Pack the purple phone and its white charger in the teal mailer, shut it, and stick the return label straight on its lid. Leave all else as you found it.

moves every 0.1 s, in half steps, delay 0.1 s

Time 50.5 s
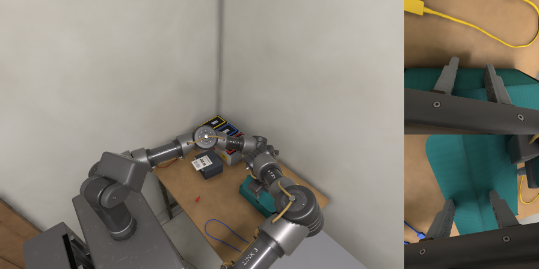C544 R560723388521596516576474560053e557635321 L583744411534592483553466423039e497663413

R513518510514500483500
R515518511
R515518511502500499500
R512518508498500501497
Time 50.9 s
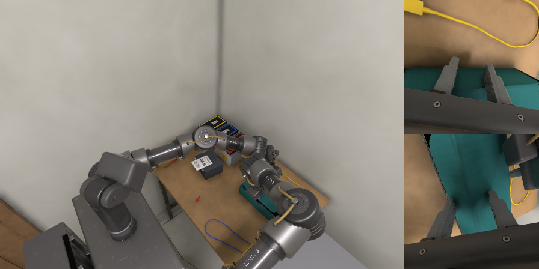C544 R562726389530592524572462557051e559637320 L583744411534592483553466423039e497663413

R507522505
R501524502e500510506
R499524498498500504500e500510506
R497522497492500509500
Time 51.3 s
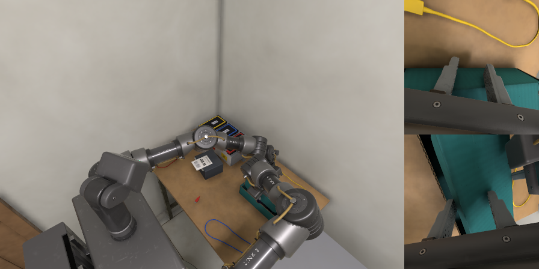C544 R563730390530593523572462558049e559640321 L583744411534592483553466423039e497663413

R497522497490500513500
R499518498490502513500
R500514500493500511500
R500508500495500507500
